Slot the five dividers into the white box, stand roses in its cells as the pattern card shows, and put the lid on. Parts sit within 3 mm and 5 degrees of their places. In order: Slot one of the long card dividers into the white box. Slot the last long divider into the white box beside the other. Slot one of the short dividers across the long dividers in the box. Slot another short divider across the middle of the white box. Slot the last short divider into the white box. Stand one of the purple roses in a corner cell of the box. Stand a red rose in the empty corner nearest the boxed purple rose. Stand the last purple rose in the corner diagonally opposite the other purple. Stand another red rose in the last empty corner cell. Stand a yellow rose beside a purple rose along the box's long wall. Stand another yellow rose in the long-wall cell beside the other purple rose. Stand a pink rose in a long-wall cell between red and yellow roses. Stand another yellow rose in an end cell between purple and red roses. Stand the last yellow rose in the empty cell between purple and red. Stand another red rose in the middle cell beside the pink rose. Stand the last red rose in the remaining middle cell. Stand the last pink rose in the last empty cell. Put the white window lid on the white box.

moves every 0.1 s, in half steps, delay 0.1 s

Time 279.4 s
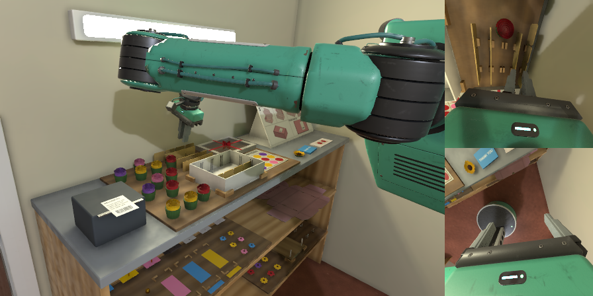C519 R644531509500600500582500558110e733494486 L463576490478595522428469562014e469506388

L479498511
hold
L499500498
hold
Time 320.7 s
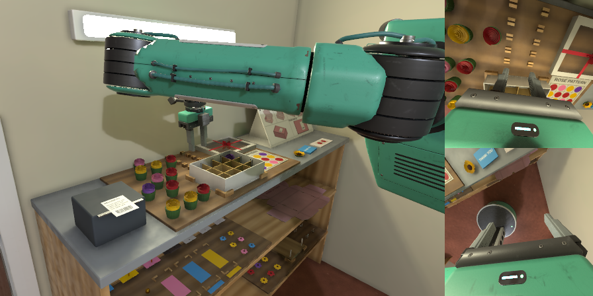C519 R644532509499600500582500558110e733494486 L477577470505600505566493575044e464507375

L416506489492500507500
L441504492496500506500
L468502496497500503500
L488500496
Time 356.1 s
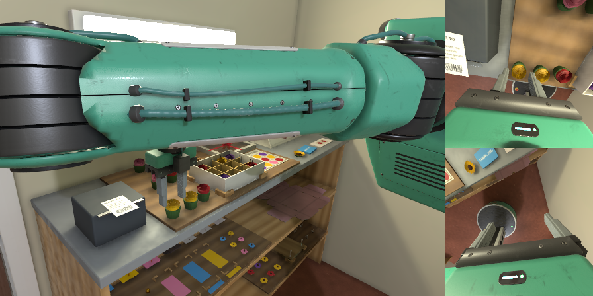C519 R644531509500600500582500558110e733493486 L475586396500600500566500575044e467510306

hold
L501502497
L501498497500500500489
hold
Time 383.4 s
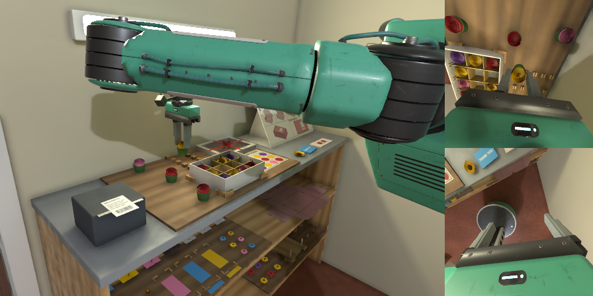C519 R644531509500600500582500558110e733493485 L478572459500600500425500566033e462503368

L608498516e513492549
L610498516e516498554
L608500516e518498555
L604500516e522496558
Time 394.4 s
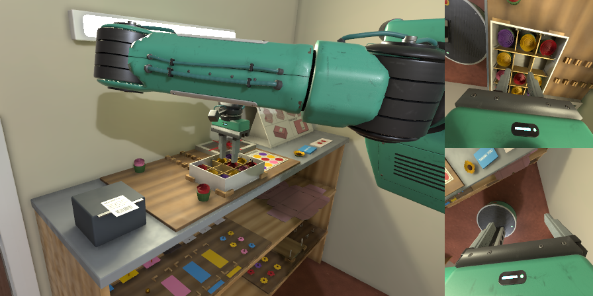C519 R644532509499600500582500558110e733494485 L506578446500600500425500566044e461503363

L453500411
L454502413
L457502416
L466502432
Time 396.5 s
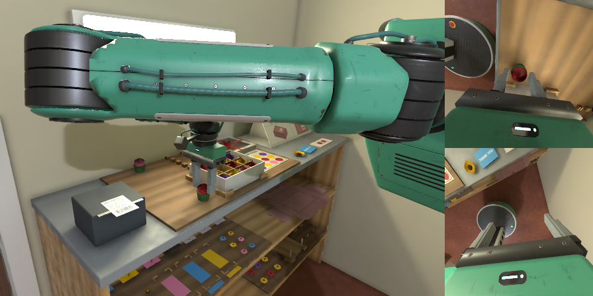C519 R644531509500600500582500558110e733493486 L491587418500600500425500566044e460508334

hold
hold
hold
hold
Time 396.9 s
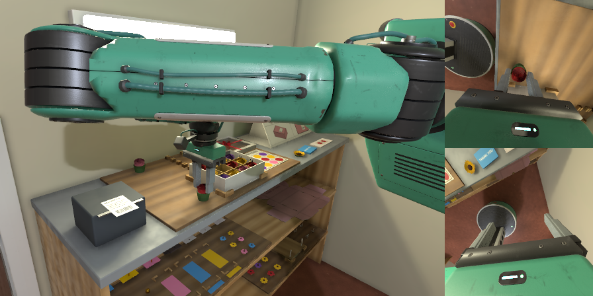C519 R644531509500600500582500558110e733493486 L491587418500600500425500566034e460508334

hold
L501500497
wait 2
L501486497
L502470499
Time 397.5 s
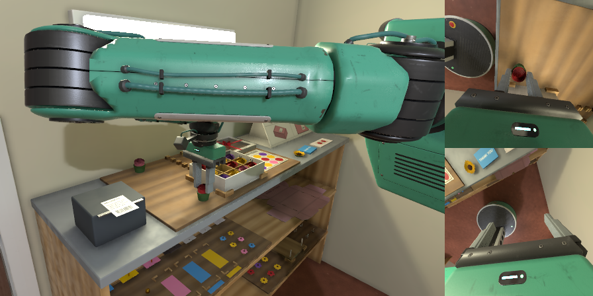C519 R644531509500600500582500558110e733493486 L491586418500600500425500566034e460508333

L504448505
L506432515
L516438539e497470540
L526456565
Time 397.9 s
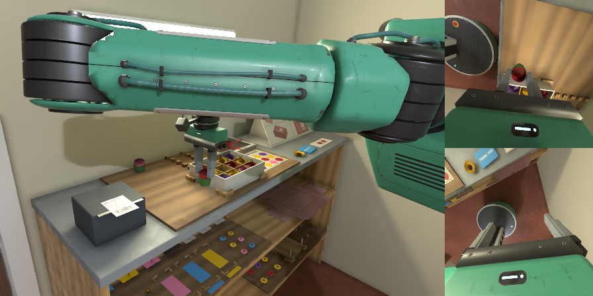C519 R644531509500600500582500558110e733494486 L493574422500600500425500566034e460503337

L533478580
L534494583
L534500579
L531500571
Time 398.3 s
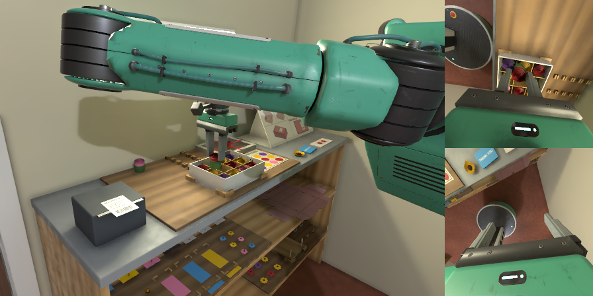C519 R644531509500600500582500558110e733494486 L500571440500600499425501566034e461501358

L524500553
L515500531
L505498513
hold
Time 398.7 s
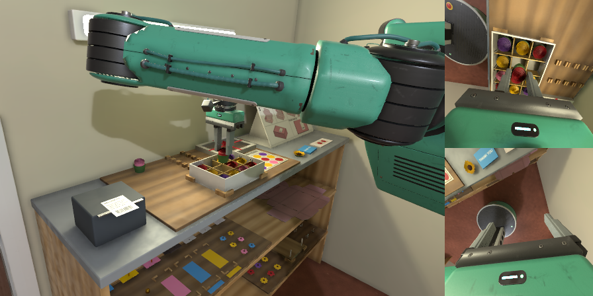C519 R644532509500600500582500558110e733494486 L504572449500600499425501566034e462501367

hold
hold
hold
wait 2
L500514496
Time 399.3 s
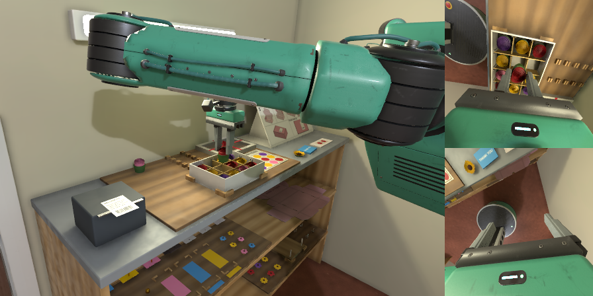C519 R644531509500600500582500558110e733494486 L504572449500600500425500566034e462501367

L498530496
L499544498
L501552497
L501544497
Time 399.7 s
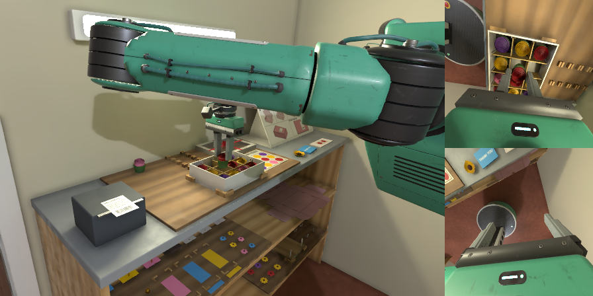C519 R644531509500600500582500558110e733494486 L504579449500600500425500566034e462506368

L499526498
L500510496
L501502497
hold
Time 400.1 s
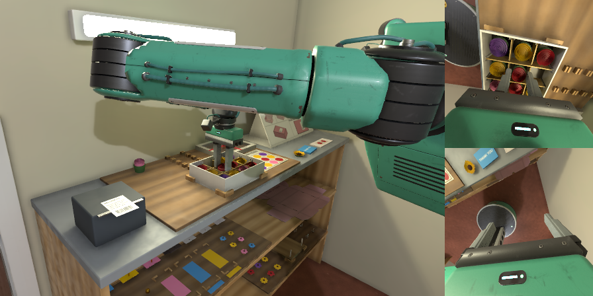C519 R644531509500600500582500558110e733494486 L504585448500600500425500566034e462508368

hold
L499500498502500499504
hold
L499498498500500500500
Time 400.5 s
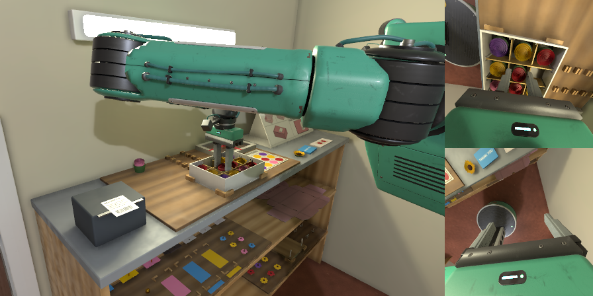C519 R644531509499600500582500558110e733494486 L504585449500600500425500566038e462508368

L497490499
L495478498
L474468500500510500500
L446466505499526503506
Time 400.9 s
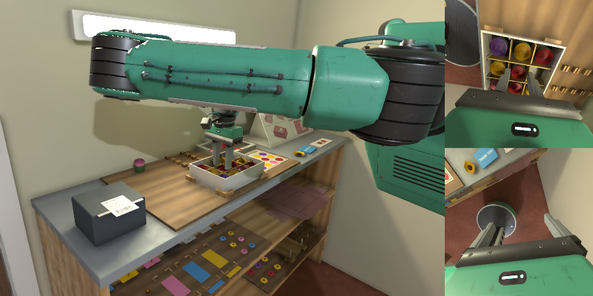C519 R644532509500600500582500558110e733494486 L503582449500600500426500567038e462506367

L421476508500538504500e498482484
L407492510500542504500
L401500512500544504500
L401500512500544504500
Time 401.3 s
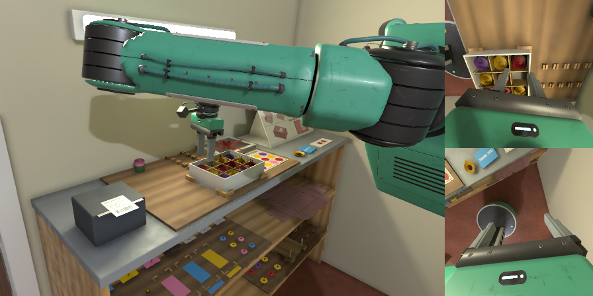C519 R644531509499600500582500558110e733494486 L485578451497600499448499585044e461504363

L401500510500544504500
L401500510499546507500
L401500512499546507500
L401500512500544504500
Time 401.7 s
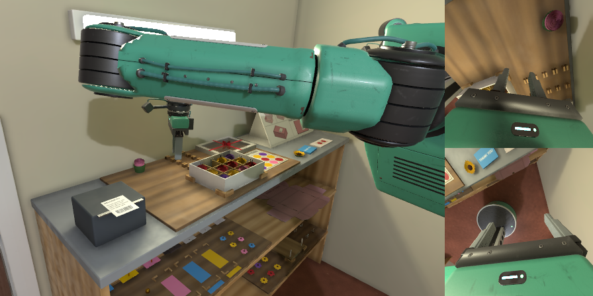C519 R644531509500600500582500558110e733494485 L460578454493600500484499599044e461506363

L403502511500544504500
L408500512500542506500e504502520
L427500511500534506500
L450498505500524504500
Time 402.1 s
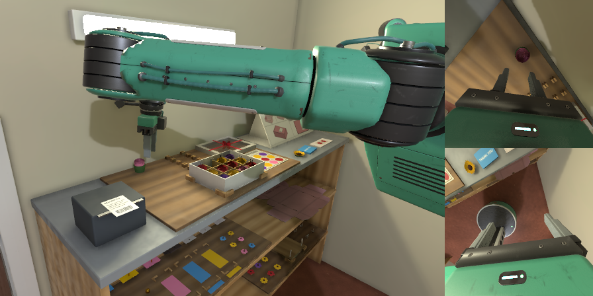C519 R644531509500600500582500558110e733494485 L441579457491600501512500599044e462507366

L475500502501512502500
L492498501501504502500
hold
hold
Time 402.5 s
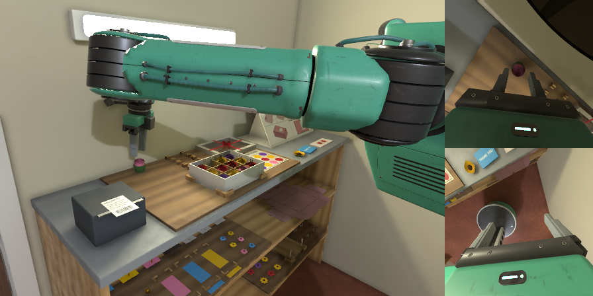C519 R644531509500600500582500558110e733494485 L436579458490599502520500598044e462507367

hold
hold
L501500497
L503506497
L502516495
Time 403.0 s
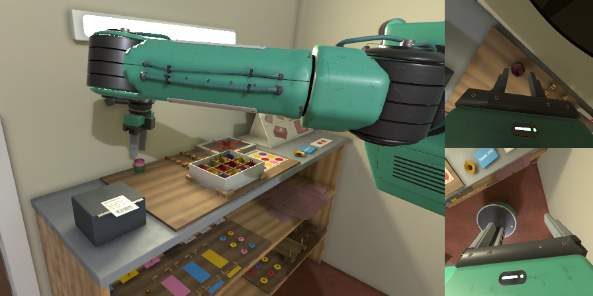C519 R644531509500600500582500558110e733494485 L437579458490599502520500598044e462507367

L502526495
L503532497
L501528497
L501520497
